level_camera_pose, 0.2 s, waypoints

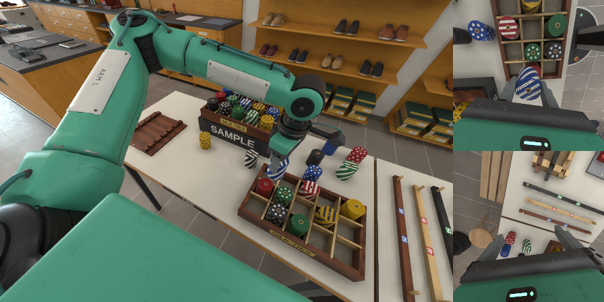R 660 301 321, -1 100 0, -4 0 -100, 110. L 152 380 298, -1 100 0, -70 -1 -72, 49. Base. Camera 563, 0 74 67, 100 0 0
R665575330499600500496500400110 L538595324499600500430499428049 B500500500

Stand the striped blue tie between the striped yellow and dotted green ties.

L550596315500600500412500453040
